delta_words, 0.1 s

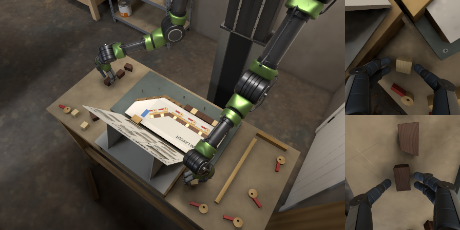R -385 1052 918, 0 100 0, 83 0 -56, 47, tips 0 -33 145, 12 32 146, -12 32 146. L 91 1057 313, -25 97 -3, 96 26 13, 49, tips 0 34 145, 12 -32 146, -12 -33 147. Base. Camera 1094, -1 85 53, 100 1 0

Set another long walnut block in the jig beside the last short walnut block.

R down 10 tipaway 0 close 17t500512500i500488500m500488500 L right 1 down 12 tipaway 0 close 17t500488500i500512500m500512500 B500500500
